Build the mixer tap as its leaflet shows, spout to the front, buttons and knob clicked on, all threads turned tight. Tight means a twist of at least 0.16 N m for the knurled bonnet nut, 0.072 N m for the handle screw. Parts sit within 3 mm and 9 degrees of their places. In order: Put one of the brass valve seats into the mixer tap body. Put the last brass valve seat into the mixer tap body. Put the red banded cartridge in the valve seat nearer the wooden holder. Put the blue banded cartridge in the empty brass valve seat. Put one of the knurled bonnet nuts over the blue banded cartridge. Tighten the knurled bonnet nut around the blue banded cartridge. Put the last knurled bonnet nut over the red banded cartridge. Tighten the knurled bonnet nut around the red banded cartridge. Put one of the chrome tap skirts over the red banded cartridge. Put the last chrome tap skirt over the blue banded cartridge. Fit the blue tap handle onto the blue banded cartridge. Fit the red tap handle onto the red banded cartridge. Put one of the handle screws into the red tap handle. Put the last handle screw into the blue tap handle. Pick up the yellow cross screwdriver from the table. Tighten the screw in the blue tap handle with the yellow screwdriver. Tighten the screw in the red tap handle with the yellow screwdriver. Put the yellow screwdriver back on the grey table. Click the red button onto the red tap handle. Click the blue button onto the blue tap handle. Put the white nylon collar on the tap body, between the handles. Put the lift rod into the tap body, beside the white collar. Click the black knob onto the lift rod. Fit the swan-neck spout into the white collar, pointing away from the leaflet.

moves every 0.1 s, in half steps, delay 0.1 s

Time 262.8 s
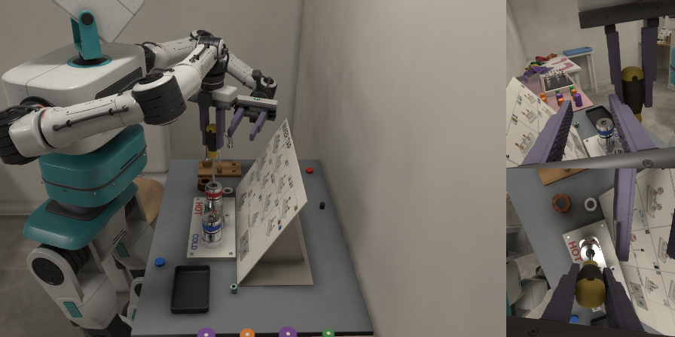C533 R473653515500600500584500447033e454587442 L491646517471513405404500529053e454616626

R500506496500618502500
R500506498498612502500
R498506500498570502500
R498506500500526502500
hold
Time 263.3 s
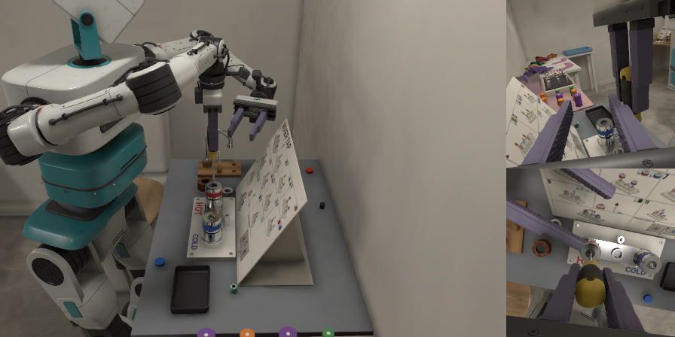C533 R473653514500600500506500400033e452582442 L491646517471513405404500529053e454616626

hold
R498502500500492500500
R498498500500484500500
R500482500500488502500e496490502
R502466496500492502500
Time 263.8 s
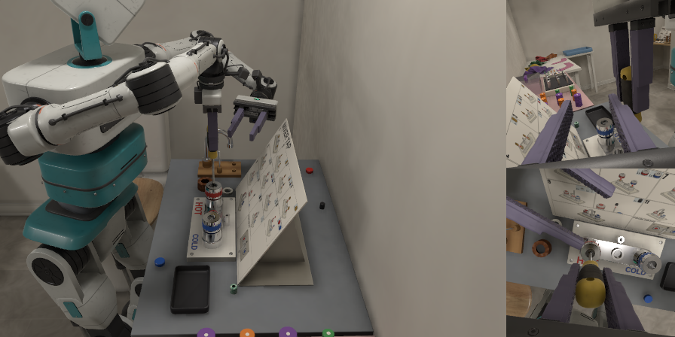C533 R473653514501600500510500401033e452582442 L491646517471513405404500529053e454616626

R506464486500478500500
R512470474500460500500
R520476458500440500500
R526480448500426500500
R528486444498420500500e498510456
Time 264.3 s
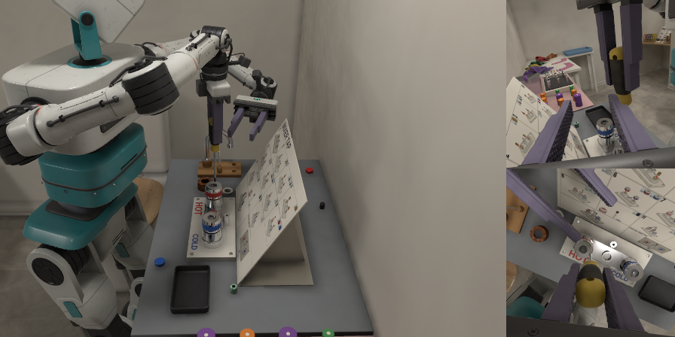C533 R475645508500600500540500408033e451581437 L491646517471513405404500529053e454616626

R528490444498420498500 L498502496
R524494448500426500500 L492504474
R522500454500434500500 L484508446
R516508464500450500500 L478510422
R510512478498466498500 L474512414
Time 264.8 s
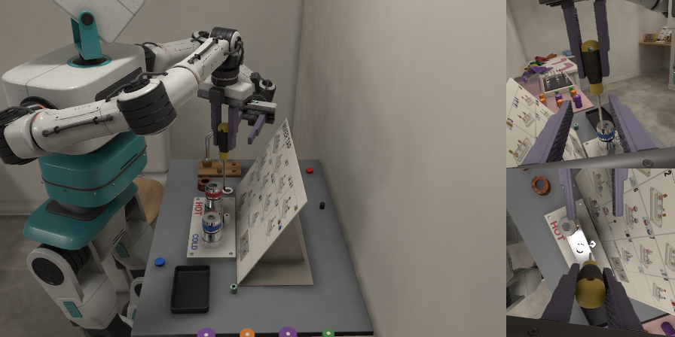C533 R482642494500600501590501456033e451585426 L490647511471513405404500529053e456617624

R504508490 L474512418e540508470
R502504498500496500500 L478510428
L484506446
R500500500500500500500 L488504464500500500460
L494502482500500500460
